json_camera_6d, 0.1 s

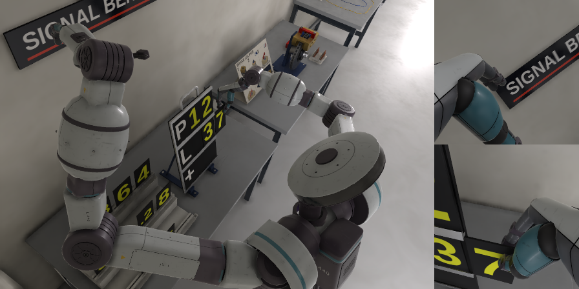R 28 -189 1695, -23 89 40, -79 -41 45, 0, tips 21 47 153, 30 66 154, 6 67 154. L -365 -220 841, -44 25 87, 53 85 3, 119, tips 21 14 152, 30 -130 154, 6 -130 154. Camera 1511, 11 -63 -77
{"right": {"position": [0.028, -0.189, 1.695], "rotation": [-0.561, 0.209, -0.801, -0.794, -0.408, 0.450], "gripper": 0.000, "thumb": [0.021, 0.047, 0.153], "index": [0.030, 0.066, 0.154], "middle": [0.006, 0.067, 0.154]}, "left": {"position": [-0.365, -0.220, 0.841], "rotation": [0.725, -0.474, 0.500, 0.533, 0.846, 0.029], "gripper": 0.119, "thumb": [0.021, 0.014, 0.152], "index": [0.030, -0.130, 0.154], "middle": [0.006, -0.130, 0.154]}}

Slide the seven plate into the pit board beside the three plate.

{"right": {"position": [0.025, -0.186, 1.692], "rotation": [-0.561, 0.208, -0.801, -0.794, -0.408, 0.450], "gripper": 0.000, "thumb": [0.023, 0.057, 0.150], "index": [0.030, 0.058, 0.152], "middle": [0.006, 0.066, 0.153]}, "left": {"position": [-0.365, -0.220, 0.841], "rotation": [0.725, -0.474, 0.500, 0.533, 0.846, 0.029], "gripper": 0.119, "thumb": [0.021, 0.014, 0.152], "index": [0.030, -0.130, 0.154], "middle": [0.006, -0.130, 0.154]}}
